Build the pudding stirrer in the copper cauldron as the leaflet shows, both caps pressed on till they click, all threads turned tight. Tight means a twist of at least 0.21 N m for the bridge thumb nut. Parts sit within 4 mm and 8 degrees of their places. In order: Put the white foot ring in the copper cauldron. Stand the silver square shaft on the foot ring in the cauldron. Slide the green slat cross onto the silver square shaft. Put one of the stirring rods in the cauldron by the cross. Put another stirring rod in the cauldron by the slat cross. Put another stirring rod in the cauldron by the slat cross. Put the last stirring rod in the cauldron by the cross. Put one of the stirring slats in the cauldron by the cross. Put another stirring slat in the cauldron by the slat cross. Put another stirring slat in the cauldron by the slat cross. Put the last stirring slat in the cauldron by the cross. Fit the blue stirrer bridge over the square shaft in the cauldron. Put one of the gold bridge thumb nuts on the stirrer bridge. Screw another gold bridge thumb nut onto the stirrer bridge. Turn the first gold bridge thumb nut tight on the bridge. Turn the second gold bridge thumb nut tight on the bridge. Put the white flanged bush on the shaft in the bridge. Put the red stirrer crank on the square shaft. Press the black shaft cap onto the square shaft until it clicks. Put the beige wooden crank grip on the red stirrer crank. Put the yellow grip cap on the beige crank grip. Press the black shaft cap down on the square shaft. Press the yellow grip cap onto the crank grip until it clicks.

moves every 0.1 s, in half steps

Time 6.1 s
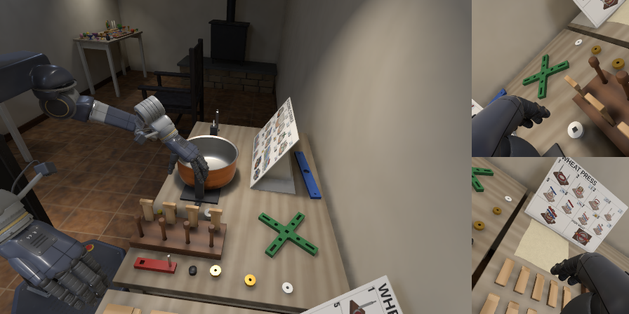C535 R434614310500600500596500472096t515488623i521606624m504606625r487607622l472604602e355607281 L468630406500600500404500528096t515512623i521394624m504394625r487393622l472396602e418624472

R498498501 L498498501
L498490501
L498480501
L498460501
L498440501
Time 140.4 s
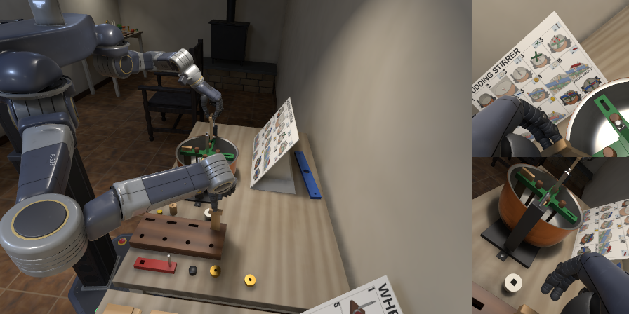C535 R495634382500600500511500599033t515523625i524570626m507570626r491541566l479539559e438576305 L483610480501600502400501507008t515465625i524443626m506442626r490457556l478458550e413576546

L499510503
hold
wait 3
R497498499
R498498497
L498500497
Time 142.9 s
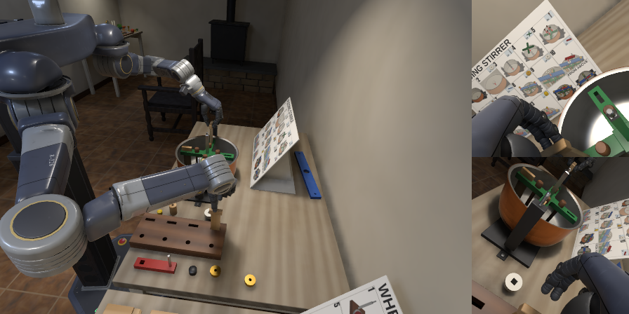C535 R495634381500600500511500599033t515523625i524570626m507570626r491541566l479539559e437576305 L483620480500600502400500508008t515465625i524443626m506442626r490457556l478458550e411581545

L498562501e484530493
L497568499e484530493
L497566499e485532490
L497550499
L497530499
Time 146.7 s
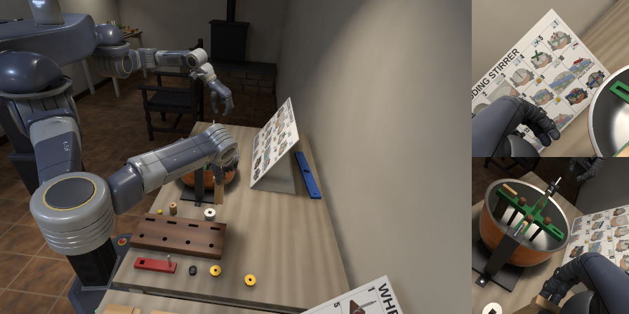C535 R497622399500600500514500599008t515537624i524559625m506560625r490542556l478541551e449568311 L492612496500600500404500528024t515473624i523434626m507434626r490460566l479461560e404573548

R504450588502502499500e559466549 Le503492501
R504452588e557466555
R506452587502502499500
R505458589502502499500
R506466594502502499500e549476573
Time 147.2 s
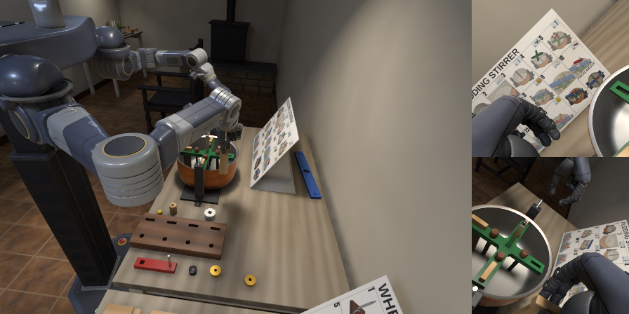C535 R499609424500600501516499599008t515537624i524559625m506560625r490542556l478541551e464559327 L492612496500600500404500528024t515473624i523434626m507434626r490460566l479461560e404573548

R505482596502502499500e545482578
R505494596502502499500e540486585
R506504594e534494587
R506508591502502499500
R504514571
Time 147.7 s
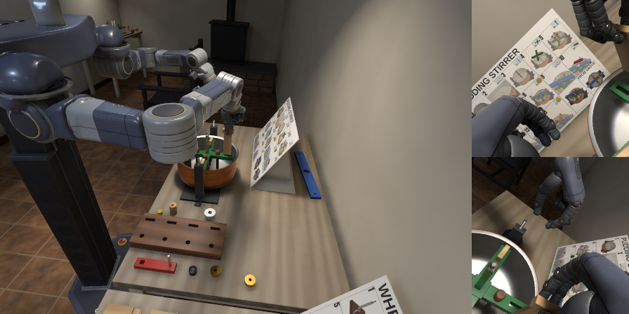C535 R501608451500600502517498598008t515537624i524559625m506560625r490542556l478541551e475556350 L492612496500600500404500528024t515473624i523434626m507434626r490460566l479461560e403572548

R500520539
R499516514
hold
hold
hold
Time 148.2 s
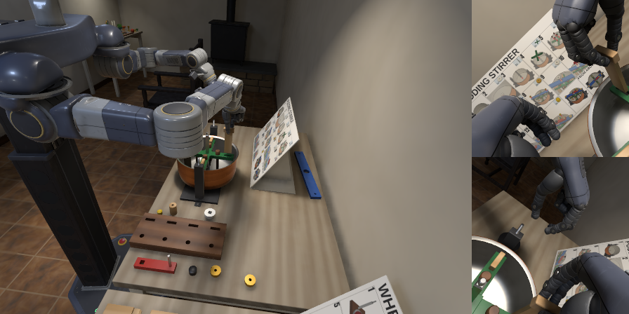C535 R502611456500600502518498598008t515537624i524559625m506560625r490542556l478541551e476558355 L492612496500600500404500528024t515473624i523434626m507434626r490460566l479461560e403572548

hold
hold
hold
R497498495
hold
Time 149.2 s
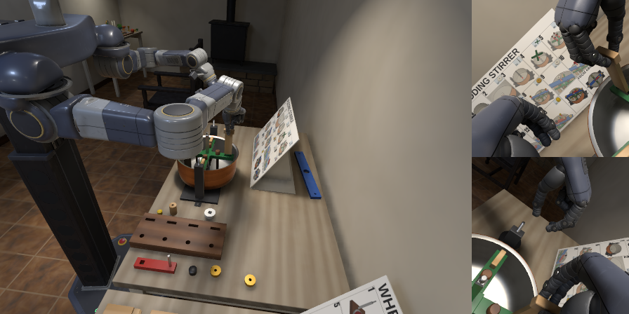C535 R502613456500600501518499598008t515537624i524559625m506560625r490542556l478541551e476559355 L492612496500600500404500528024t515473624i523434626m507434626r490460566l479461560e403572548

R498514497
R498514497
R498510497
R497506499
hold
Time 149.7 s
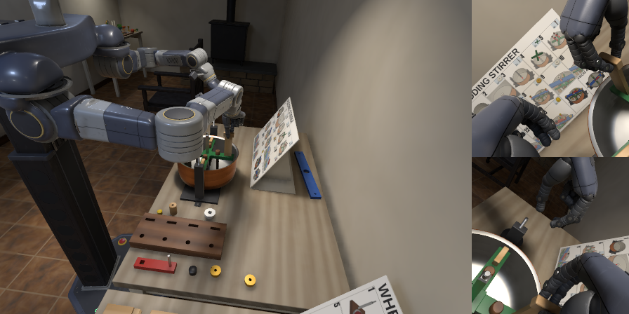C535 R502616456500600501518499598008t515537624i524559625m506560625r490542556l478541551e476561355 L492612496500600500404500528024t515473624i523434626m507434626r490460566l479461560e403572548

hold
hold
R498512497e499502498
R498530497e500510500
R498550497
R499562498
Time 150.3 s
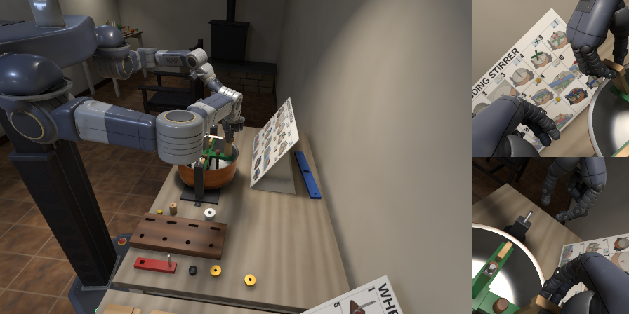C535 R502623456500600501518499598008t515537624i524559625m506560625r490542556l478541551e476563356 L492612496500600500404500528024t515473624i523434626m507434626r490460566l479461560e403573548

R499566498
R496564498e497534506
R496548498e497524506
R496532498e498518504
R498516497
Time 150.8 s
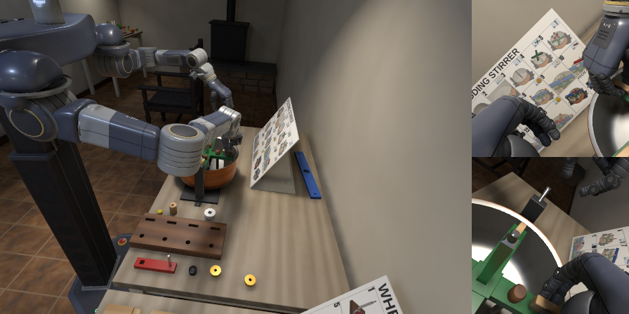C535 R502637456500600501518499598008t515537624i524559625m506560625r490542556l478541551e476571357 L492612496500600500404500528024t515473624i523434626m507434626r490460566l479461560e403572548

hold
hold
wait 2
R497496499t501507498i499495499m500496498l500501500
Rt500502499i500498499m500499499
Rt500499500i500501500m500501500l500499500
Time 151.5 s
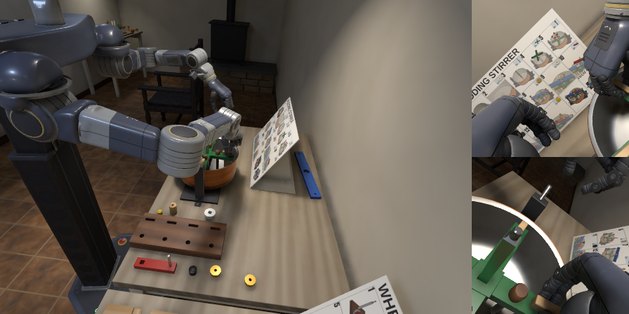C535 R502638456500600501518499598008t515536624i524559626m506560625r490542556l478541551e476572357 L492612496500600500404500528024t515473624i523434626m507434626r490460566l479461560e403572548

Rt500498500i500503500m500502500l500499500
Rt500497500i500504500m500504500
R498496497t500496500i500504500m500505500
R498488497t500494500i500505500r500500503l501499503
R499478498r500499504
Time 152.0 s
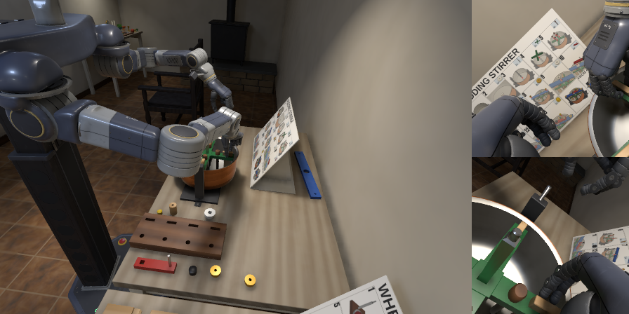C535 R502638456500600501518499598017t514532624i524563625m506565625r490542556l478540551e476571357 L492612496500600500404500528024t515473624i523434626m507434626r490460566l479461560e403572548

R497462499r500498507l501499506
R496450498r500499504
R498456497t501499500r500500504e501472495
R498472497r500500502l500500502e501482497
R497486499r500500502
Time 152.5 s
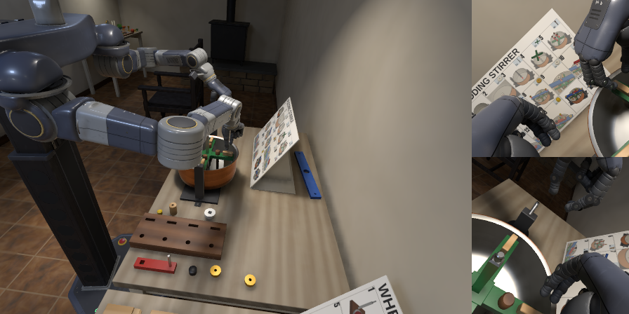C535 R502627456500600501518499598023t515528624i524566625m506566625r490541564l479539558e476566356 L492612496500600500404500528024t515473624i523434626m507434626r490460566l479461560e403572548

Rr500500502l500500502
R499498498r500499502
hold
B500500501
B502501507
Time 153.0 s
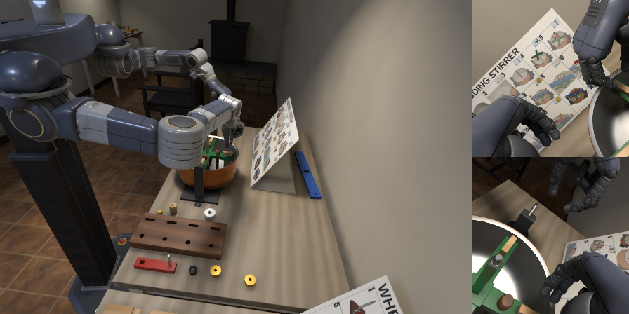C535 R502627456500600501517499598024t515528624i524566625m506566625r490540566l478539560e476565356 L492612496500600500404500528024t515473624i523434626m507434626r490460566l479461560e403572548

B506503519
B511505532
B515507544
B518508555
B520510563
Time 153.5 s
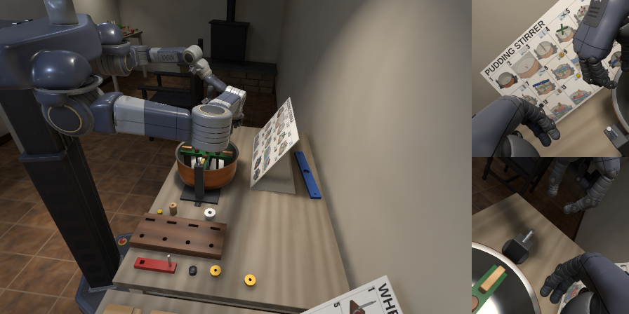C535 R502627480500600501502499600024t515528624i524566625m506566625r490540566l478539560e490566373 L486612517500600500401500512024t515473624i523434626m507434626r490460566l479461560e392572554

B522511569
B523512573
B523512574
B522512572
B521511568
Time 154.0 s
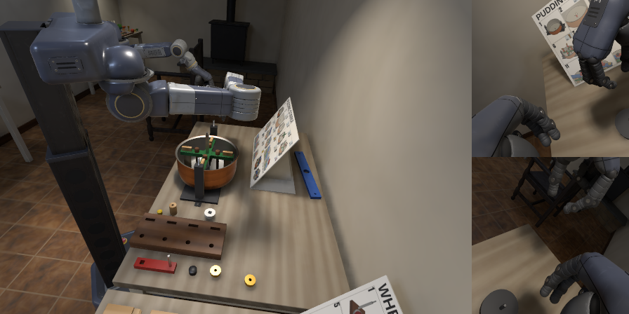C535 R492627520499600501474499597024t515528624i524566625m506566625r490540566l478539560e510565414 L467612551500600500401500484024t515473624i523434626m507434626r490460566l479461560e366572560

B520510562
B517508553
B513506542
B510504531
B506503518
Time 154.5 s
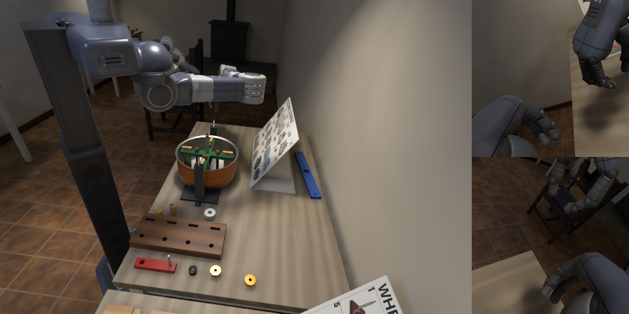C535 R481627542499600501458499591024t515528624i524566625m506566625r490540566l478539560e518565443 L451612569500600500405500468024t515473624i523434626m507434626r490460566l479461560e348572560

hold
hold
hold
hold
hold
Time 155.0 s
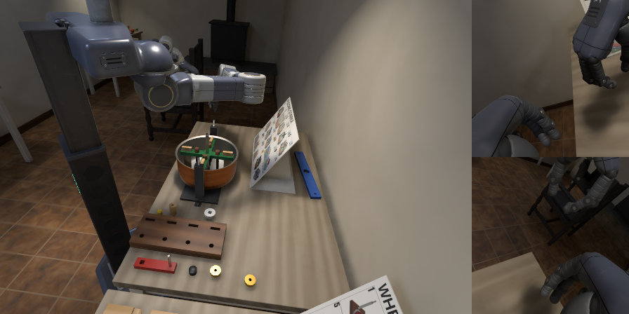C535 R481627542499600501458499591024t515528624i524566625m506566625r490540566l478539560e518565445 L450612568500600500405500468024t515473624i523434626m507434626r490460566l479461560e347572560

hold
Rt509504500i500509501m500503501
R500498496t535520494i502531499m500520505r500499511l500500502
Rt549539480i502554489m500552500r497516541l498504524
Rt541553464i502562475m498568487r494564551l489535544
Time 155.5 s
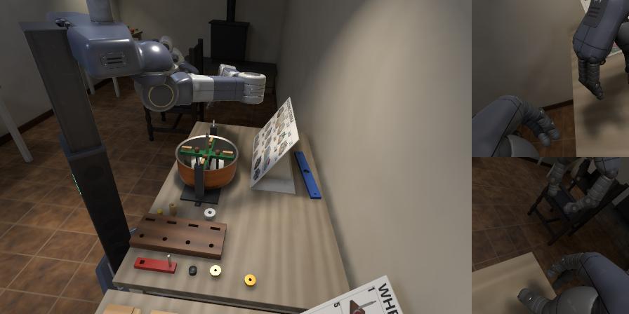C535 R481627542499600501458499591037t559553614i526608621m507602630r489544595l476538575e518565445 L450612569500600500405500468024t515473624i523434626m507434626r490460566l479461560e347572560

Rt508558456i501545475m498563473r492598523l485572530
Rt490542466i500522482r492587490l485578501
Rt492519483i500504496m499511492r499538485l489542489
Rt495504497i497492507m499495504r501509492
Rt499489508i492470522m499461520r502484510l499497502
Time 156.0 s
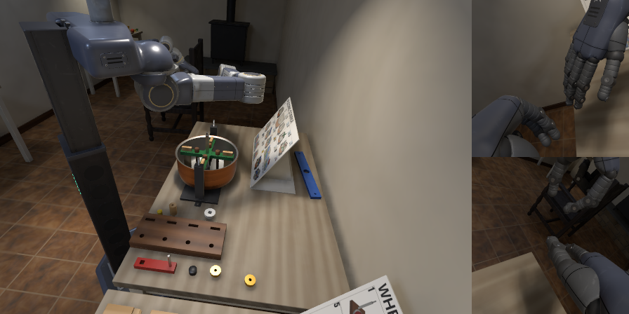C535 R481627542499600501458499591024t560601575i525635605m504645610r483637605l462615593e518565445 L450612569500600500405500468024t515473624i523434626m507434626r490460566l479461560e347572560

Rt491475513i491438527m500415507r504440514l503469512
Rt480462511i494422516m502407470r506409485l512433497
Rt468456499i498439503m502437451r506424453l514430471
Rt473466493m502478460r503463450l507457457
Rt484481494i500490497l505488472
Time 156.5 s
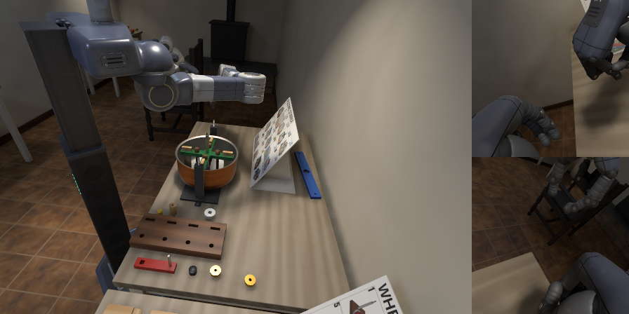C535 R481627542499600501458499591000t529549584i517547624m506544577r490540571l476538567e518565445 L450612569500600500405500468024t515473624i523434626m507434626r490460566l479461560e347572560

Rt493493496i500501500r501500492l504500488
Rt494498497l501501496
R509496488
R523490475501502497500t499500498
R542482457502504496500t499501499i500502501
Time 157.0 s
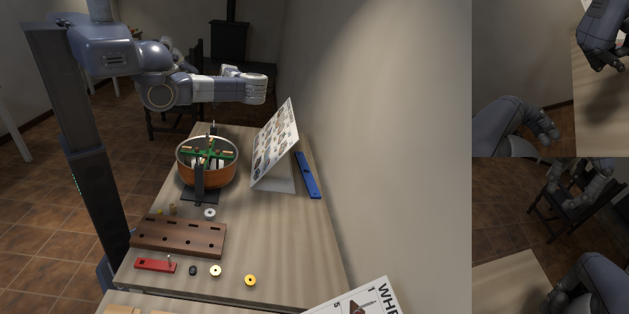C535 R485625539501600501459499591000t522543581i518546624m506544575r490541566l477539560e519565442 L450612569500600500405500468024t515473624i523434626m507434626r490460566l479461560e347572560

R562476439503506494500i499502501e526480432
R572474429502508492500e525474419
R574472425502508492500e518484416
R575470427503506494500e515488413
R574474428503506494500e507490415
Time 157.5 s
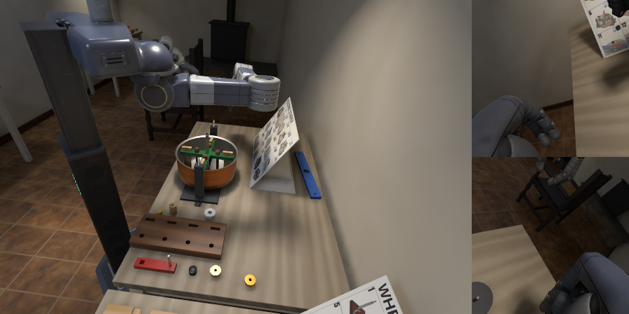C535 R505618519508600504465498594000t521544581i517548625m506544575r490541566l477539560e525560420 L450612569500600500405500468024t515473624i523434626m507434626r490460566l479461560e347572560

R574474428502508492500e501488418
R574472428502508492500e496490421
R575470427502506492500e492492422
R575472427502506492500e488494426
R575472429500508493500
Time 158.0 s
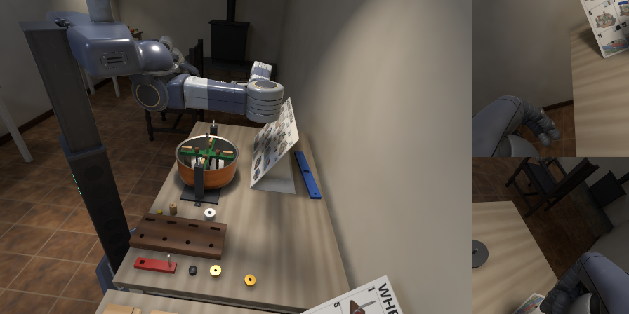C535 R526611499516599506472499596000t521544581i517548625m506544575r490541566l477539560e523557397 L450612569500600500405500468024t515473624i523434626m507434626r490460566l479461560e347572560

R575474429500508493500
R575472429502508492500e481502444
R575472427501508490500e480494449
R575472427499508491500e479496452
R574472428500506493500e480504458
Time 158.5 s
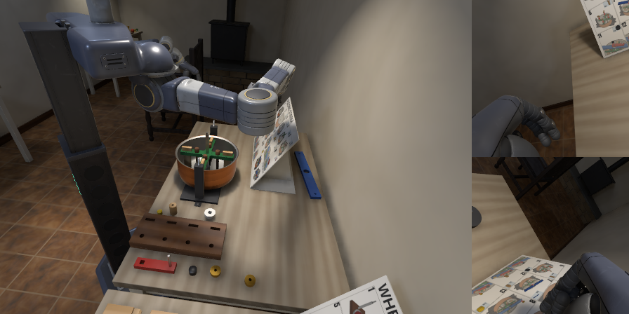C535 R548603480524597506479499598000t521544581i517548625m506544575r490541566l477539560e517557381 L450612569500600500405500468024t515473624i523434626m507434626r490460566l479461560e347572560

R575474429502506492500e482504464
R575476429502508492500e483500471
R575484429500508493500e487506477
R576492428499508491500e490512483
R575512429501508490500e491516484
